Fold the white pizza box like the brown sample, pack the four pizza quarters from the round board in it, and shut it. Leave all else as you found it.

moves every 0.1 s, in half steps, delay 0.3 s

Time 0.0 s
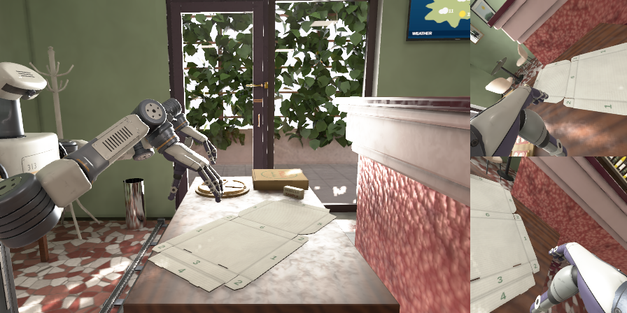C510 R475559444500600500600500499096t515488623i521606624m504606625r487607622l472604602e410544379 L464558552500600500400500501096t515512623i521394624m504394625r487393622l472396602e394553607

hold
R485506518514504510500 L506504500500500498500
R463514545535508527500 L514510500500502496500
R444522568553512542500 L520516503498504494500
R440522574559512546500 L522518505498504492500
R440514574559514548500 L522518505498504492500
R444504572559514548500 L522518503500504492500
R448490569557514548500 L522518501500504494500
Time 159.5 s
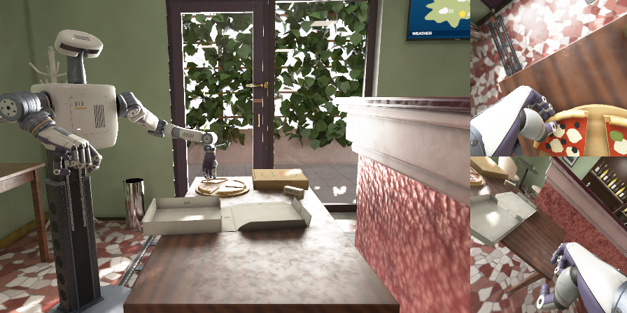C510 R397549458508600501599492508028t516517607i516577608m506544574r491540566l479539560e288507462 L470608681513575436515434426009t515469624i521444626m503444625r487450621l472448609e388541713

L500500500t500501500i500494500r501492499l500491500
Lt500498500r500494500l500495500
Lm501496501l500497500
L500500498510500502500
L500498490524500505500m500495502
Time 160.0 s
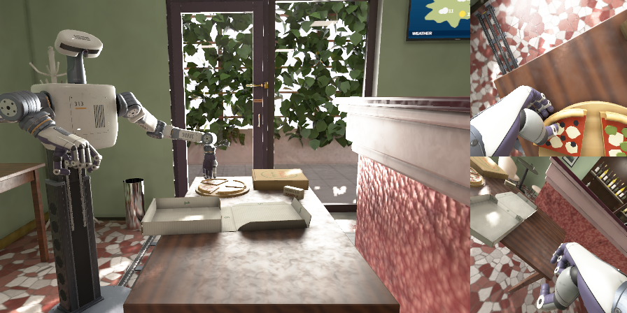C510 R397548458508600501599492508028t516517607i516577608m506544574r491540566l479539560e288507462 L471608680514571431514429431024t515474624i521434626m504437624r487438621l472434609e387543712

L500498488534500507500
L500500490536500507500
L498502502528500505500m500501500
L496502516m500502499
L493502520496500500500
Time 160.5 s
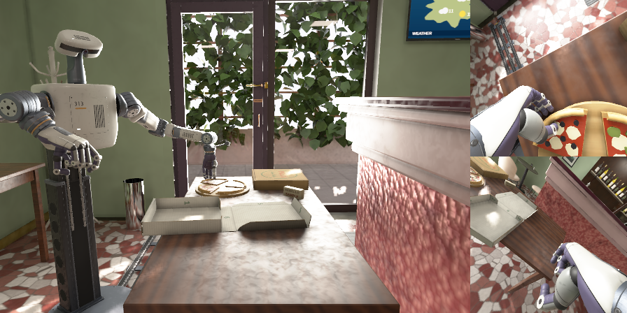C510 R397548458508600501599492508028t516517607i516577608m506544574r491540566l479539560e288507462 L470608679512580441516439422024t515473624i521434626m504432626r487434622l473431609e391539713

L498500512478500497500
L500498500468500493500
L502496496462500493500e464526497
L502496496470500493500
L502498498
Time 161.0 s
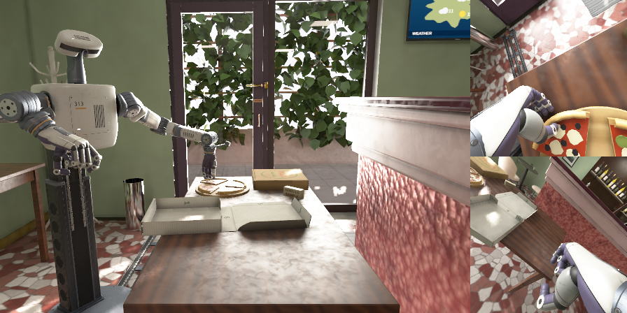C510 R397548458508600501599492508028t516517607i516577608m506544574r491540566l479539560e288507462 L470608681511584446517445418024t515473624i521434626m504434625r487434622l473431609e392538713

L500500498496500498500
hold
hold
L500502498t500495500i500506500m500505500r500506500l500505500
L500506496
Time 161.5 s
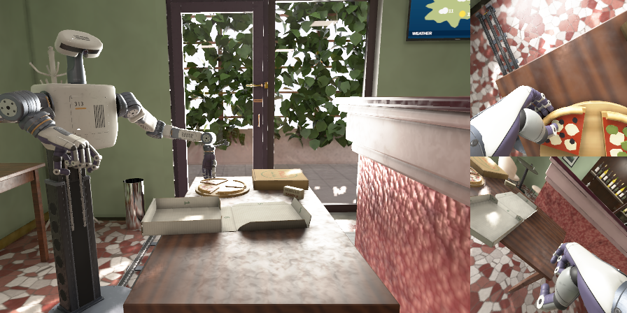C510 R397548458508600501599492508028t516517607i516577608m506544574r491540566l479539560e288507462 L470607680514571431514429431024t515473624i521434626m504434625r487434622l473431609e386542713

L500508494i500507499m500505500r500506500l500505500
L500508494t500496500i500507499m500505500r500506500l500505500
L498508494t500498500i500506500m500504500r500506500l500505500
L498508494t500501500i500499500m500502500r500506500l500505500
Lt501492498i500501499m500499500r500502500l500504500
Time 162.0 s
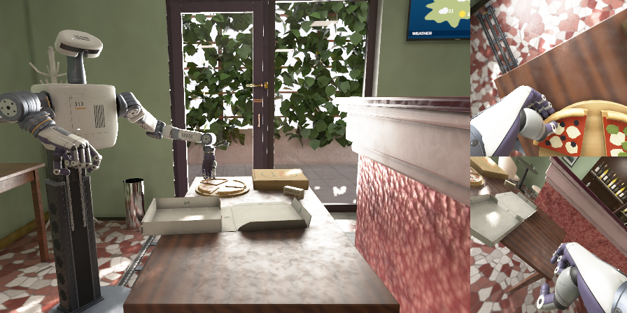C510 R397548458508600501599492508028t516517607i516577608m506544574r491540566l479539560e288507462 L470608679514571431514430430013t515468624i521440625m504440625r487440622l473437609e386543713

Lt501484495i499504498m500500499
Lt502479493i499508497m500501499
Lt502481494
Lt502483495m500503499
Lt502484495i500508497
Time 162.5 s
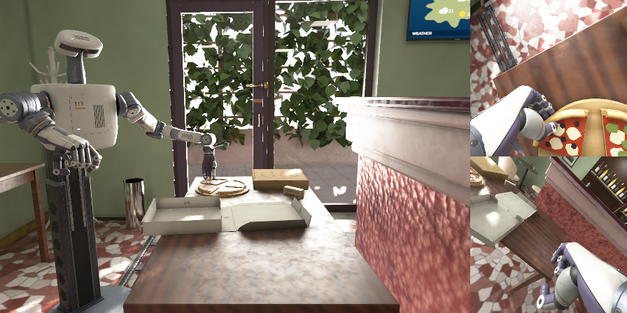C510 R396548458508600501599492508028t516517607i516577608m506544574r491540566l479539560e288507462 L470609678515571431514430430011t515468624i521442625m504442624r487446622l473443609e386543712

L498508500500500502500
hold
hold
L500496502
L500482500
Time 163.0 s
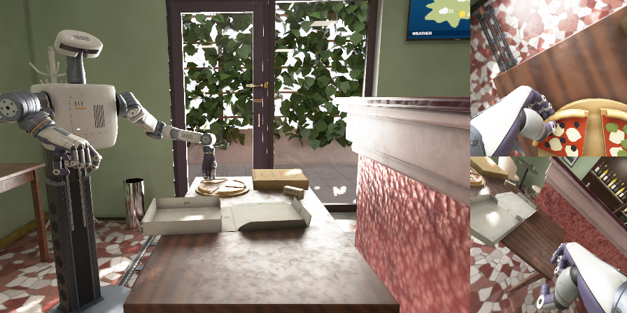C510 R396548458508600501599492508028t516517607i516577608m506544574r491540566l479539560e288507462 L470608678514571431514429431009t515467624i521443625m504442625r487446622l473444609e386543712

L500462500506500502500t502484495m500504499r500501500l500501500
L500450498510500502500i499509497
L500462498
L500484498i499511497m501506498r500501499l500501500
hold
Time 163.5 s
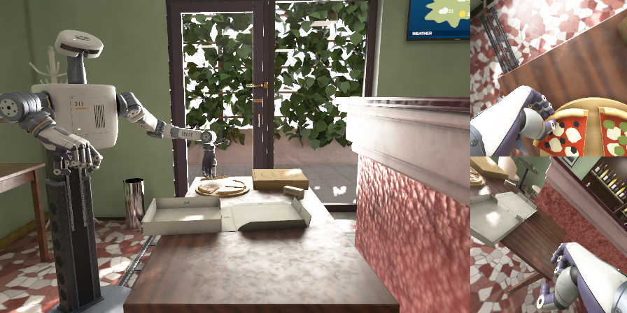C510 R397548458508600501599492508028t516517607i516577608m506544574r491540566l479539560e288507462 L470604678514573433515431429007t515464624i521442625m504442625r487446622l473444609e386542713

hold
hold
hold
L496496486500502500500e504492502
L495492470500506500500
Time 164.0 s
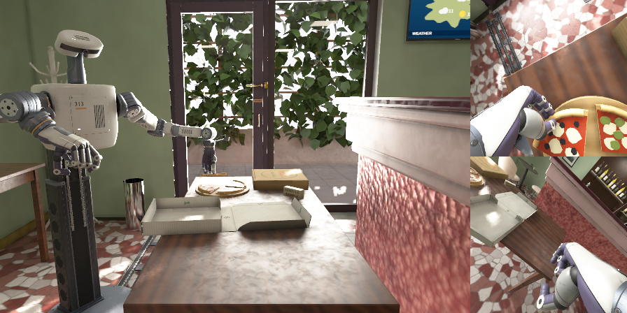C510 R397548458508600501599492508028t516517607i516577608m506544574r491540566l479539560e288507462 L470600678513574434515433427006t515464624i521443626m504443625r487447621l473445609e387540714

L491486450500510500500
L490480438500512500500
L488478426500514500500
L486478422500516500500
L486478418500516500500e536486497
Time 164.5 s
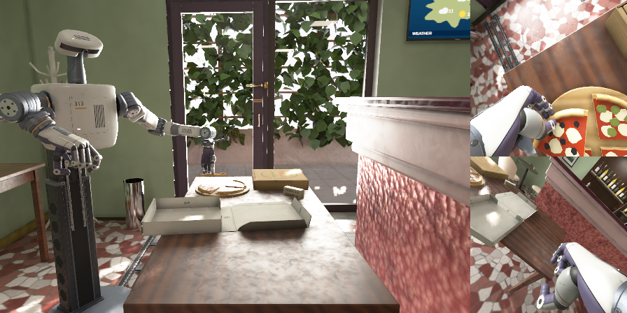C510 R397548458508600501599492508028t516517607i516577608m506544574r491540566l479539560e288506462 L469599671510574434512433427006t515464624i521443626m504443625r487447621l473445609e388539714

L486478414498516500500e544480495
L483482401498518500500
L481484389498522500500
L481486381500522500500
L483488385498522500500e601428471
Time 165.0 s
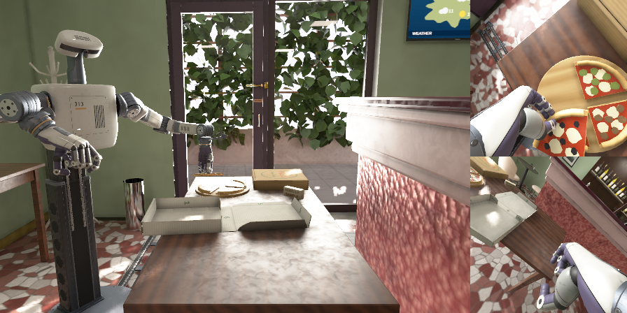C510 R397549458508600501599492508028t516517607i516577608m506544574r491540566l479539560e288507462 L465593651502574433502433426006t515464624i521443626m504443625r487447621l473445609e396536713

L487494412498516500500e589420471
L488498440498512502500e567434472
L491500458500508502500e545466477
L495498462500508500500e527510479
L495500460500508500500e511552482
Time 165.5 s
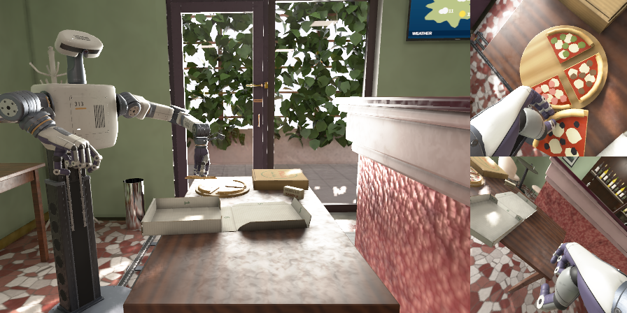C510 R397549458508600501599492508028t516517607i516577608m506544574r491540566l479539560e288507462 L460591625491574433489433427006t515464624i521443626m504443625r487447621l473445609e417523707

L492500442498512500500
L484502414498516500500
L481500387498520500500
L481500377500522500500e541600395
L481498377500522500500t502487496i500511496m500506497r500501500l500501500
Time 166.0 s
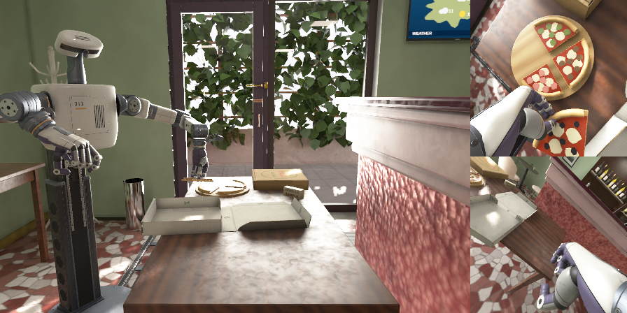C510 R397548458508600501599492508028t516517607i516577608m506544574r491540566l479539560e288507462 L458591613485574434484432428006t515464624i521443626m504443625r487447621l473445609e424528701

L481498381500522500500
L479502383498522500500
L479504381498522500500
L479506381498520500500
L479506379498522500500
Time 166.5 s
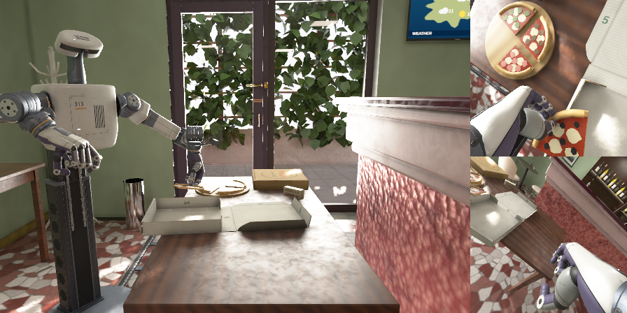C510 R397549458508600501599492508028t516517607i516577608m506544574r491540566l479539560e288507462 L453591584472574438471432432006t515465624i522444626m504443625r487448621l473446609e432552676

L479508381500522500500
L479508383500522500500
L479508383498520500500
L479508381498520500500
L485508406498516500500e501488410
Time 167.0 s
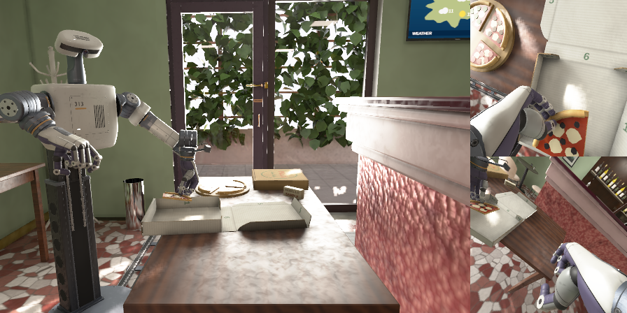C510 R397549458508600501599492508028t516517607i516577608m506544574r491540566l479539560e288507462 L448593555461573444459432439006t515465624i522444625m504443625r487448621l473446609e437561647

L491504450500508498500
hold
hold
hold
hold
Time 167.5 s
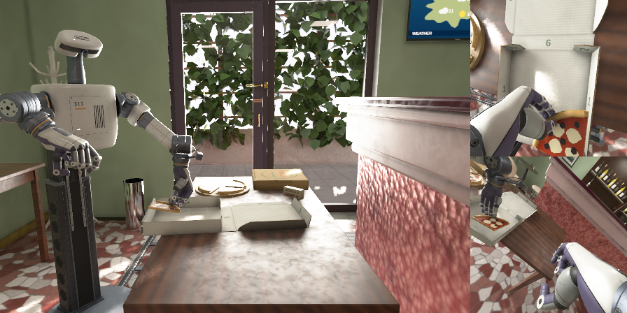C510 R397549458508600501599492508028t516517607i516577608m506544574r491540566l479539560e288507462 L444594533454573450451432445006t515465624i522444625m504443625r487448621l473446609e438559624

hold
L500524498506498494500
L498548498512496488500
L496560496518498485500
L494554494521498483500
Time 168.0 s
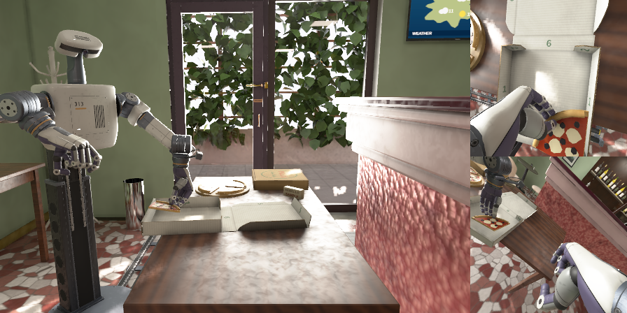C510 R397549458508600501599492508028t516517607i516577608m506544574r491540566l479539560e288507462 L444594534455573449451432445006t515465624i522444625m504443625r487448621l473446609e438559624

L496542494516500484500
L496532496512500488500
L498516498506500494500
hold
hold
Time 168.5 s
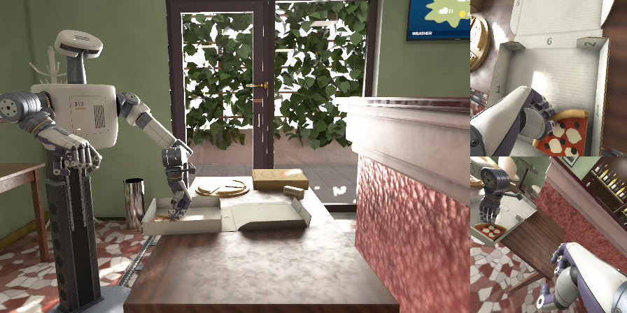C510 R397549458508600501599492508028t516517607i516577608m506544574r491540566l479539560e288507462 L443607533465585460444447436006t515465624i522444625m504443625r487448621l473446609e435561618

hold
L500498500t501490497i499508497m500504498
L500496500t500496499i500503499m500501499
Lt500501500i500499500m500499500r500499500l500499500
L500492500t500503500i500497500m500497500r500496500l500496500
L500476500t500505500i500495500m500495500r500494500l500494500
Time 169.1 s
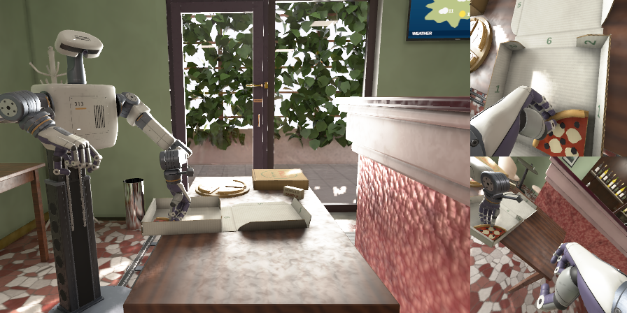C510 R397548458508600501599492508028t516517607i516577608m506544574r491540566l479539560e288507462 L443609533467586462443449435006t515465624i522444625m504443625r487448621l473446609e435561616

L504458504502504498500t500513500i500485500m500488500r500481501l500481500
L523448531504522496500t500510500m500488500l500485500
L544446559504542496500t500507500i499491500l500489500e544460555
L560448580504554494500l500496500e552452578
L560452584504560494500
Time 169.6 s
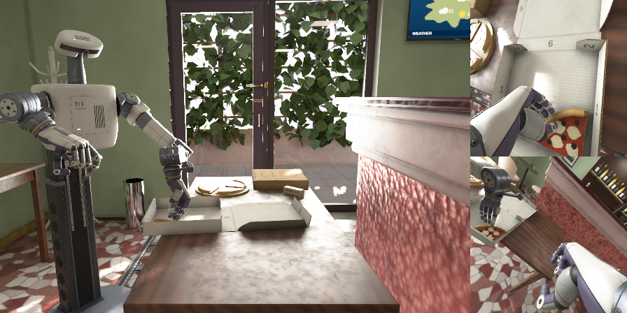C510 R397548458508600501599492508028t516517607i516577608m506544574r491540566l479539560e288507462 L443604533467587462443450435020t515472624i522437626m504437625r487440621l473437609e436560616

L560460586504562492500
L562468586504564492500
L561480590502564492500
L563488590502566492500
L563496594500566490500
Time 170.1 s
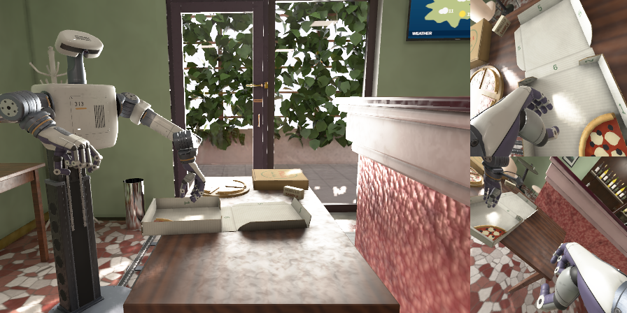C510 R397548458508600501599492508028t516517607i516577608m506544574r491540566l479539560e288507462 L456592552459590482418456465035t515479624i521428626m504428625r487428622l473426609e446550634

L561498592498566490500e497458600
L561500594498566490500e491454600
L559502592498566492500
L557510592496566492500
L559516594494566492500
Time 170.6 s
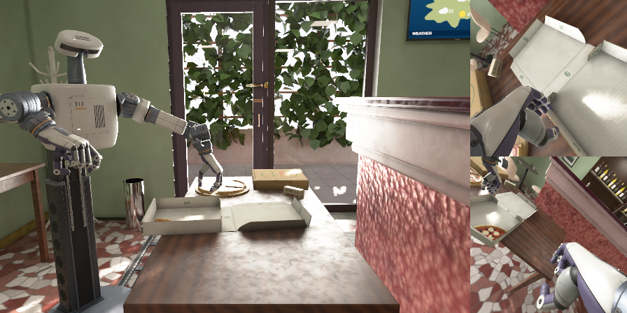C510 R397549458508600501599492508028t516517607i516577608m506544574r491540566l479539560e288507462 L471589575463593505408463514035t515479624i521428626m504428625r487428622l473426609e448540658

L559522594494564492500
L559526594494564492500
L557532594492564494500
L554532588492560494500
L536522557494540496500
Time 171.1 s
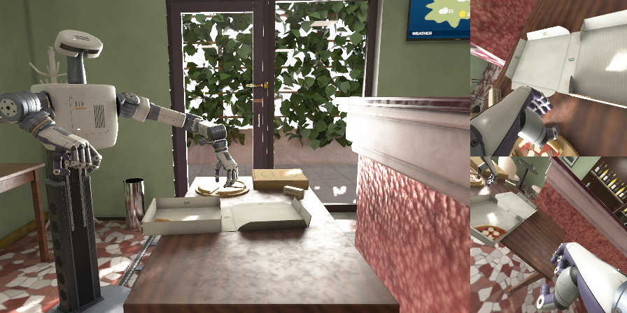C510 R397548458508600501599492508028t516517607i516577608m506544574r491540566l479539560e288507462 L486592599477595519428470562035t515479624i521428626m504428625r487428622l473426609e443531678

L515510522
L502502502
hold
hold
L500526504500506498500
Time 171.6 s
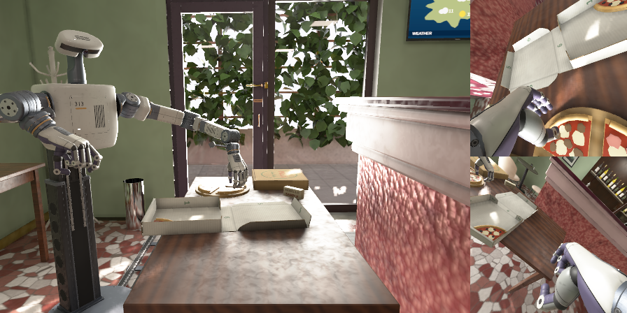C510 R397548458508600501599492508028t516517607i516577608m506544574r491540566l479539560e288507462 L497598616489597521456476587035t515479624i521428626m504428625r487428622l473426609e439529685

L502550506500510498500
L502554502
L506534492502504500500
L511516478504500502500
L513506466508500502500
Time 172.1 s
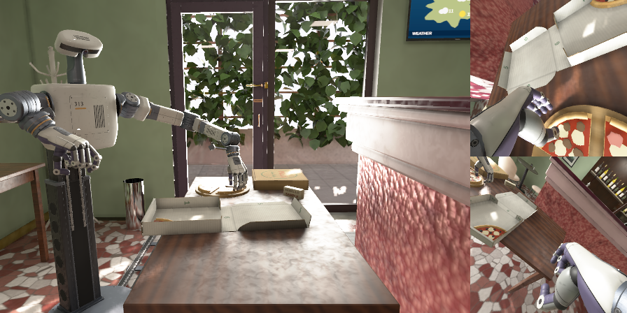C510 R397548458508600501599492508028t516517607i516577608m506544574r491540566l479539560e288507462 L497602616490597522459476588035t515479624i521428626m504428625r487428622l473426609e439530685

L517504462510500504500
L515504464512500504500
L511504476518500509500
L504500490526500511500
L500500502532500513500
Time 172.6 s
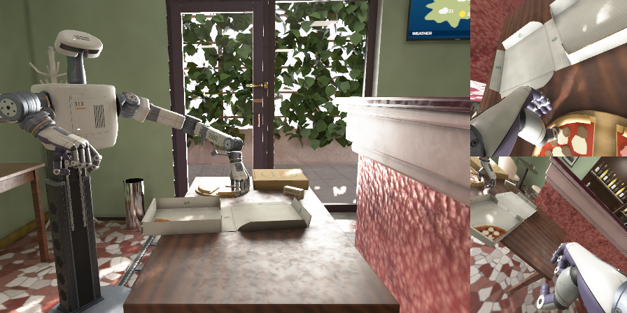C510 R397548458508600501599492508028t516517607i516577608m506544574r491540566l479539560e288507462 L500607611489596526461472588035t515479624i521428626m504428625r487428622l473426609e442535677

L498500504532500513500
L498500502532500513500
L498500502532500513500
L498502502532500513500
L500502502530500513500e516494436
